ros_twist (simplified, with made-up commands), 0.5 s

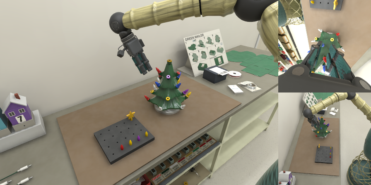R 768 26 1129, -28 -34 -90, 96 -12 -25, 25. Base. Camera 126 377 1466, 76 -37 -54, -47 -88 -5

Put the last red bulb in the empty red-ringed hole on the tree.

twist: {linear: {x: -0.116, y: 0.168, z: -0.085}, angular: {x: 0.22, y: -0.19, z: -0.01}}
gripper: {position: 0.025}
cmd_vel: {linear: {x: 0.000, y: 0.000}, angular: {z: 0.000}}
